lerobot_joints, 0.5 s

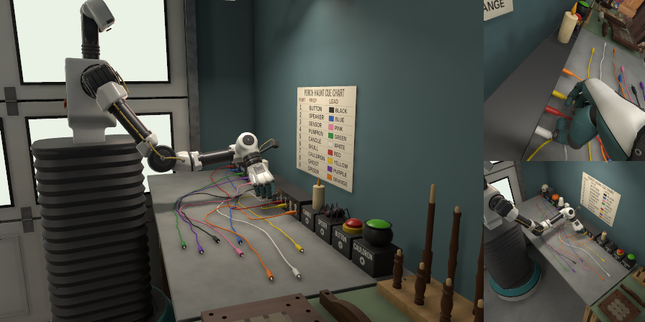R joints 30 14 69 -23 -87 99, 536 -457 34, 25 -1 -97, -17 -98 -3, 14, tips 19 26 107, 18 66 108, 7 43 73, -10 40 63, -22 39 57. Torso joints 327. Base. Camera -75 -1548 419, 41 89 -19, 91 -42 -2
{"j1.pos": 29.9, "j2.pos": 14.4, "j3.pos": 68.7, "j4.pos": -23.5, "j5.pos": -86.5, "j6.pos": 98.7, "grip.pos": 14, "thumb_x.pos": 18.5, "thumb_y.pos": 26.1, "thumb_z.pos": 107.2, "index_x.pos": 17.5, "index_y.pos": 66.4, "index_z.pos": 107.7, "middle_x.pos": 6.6, "middle_y.pos": 43.2, "middle_z.pos": 73.5, "ring_x.pos": -9.9, "ring_y.pos": 40.1, "ring_z.pos": 62.8, "little_x.pos": -21.8, "little_y.pos": 39.0, "little_z.pos": 56.7, "t1.pos": 327.0, "forward.pos": 0.0, "left.pos": 0.0, "turn_left.pos": 0.0}

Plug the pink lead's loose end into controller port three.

{"j1.pos": 22.7, "j2.pos": 15.8, "j3.pos": 81.7, "j4.pos": -21.6, "j5.pos": -92.8, "j6.pos": 97.6, "grip.pos": 10, "thumb_x.pos": 17.9, "thumb_y.pos": 28.8, "thumb_z.pos": 106.5, "index_x.pos": 17.5, "index_y.pos": 64.0, "index_z.pos": 107.7, "middle_x.pos": 6.6, "middle_y.pos": 43.3, "middle_z.pos": 73.8, "ring_x.pos": -9.9, "ring_y.pos": 40.0, "ring_z.pos": 65.5, "little_x.pos": -21.2, "little_y.pos": 39.0, "little_z.pos": 58.9, "t1.pos": 327.0, "forward.pos": 0.0, "left.pos": 0.0, "turn_left.pos": 0.0}
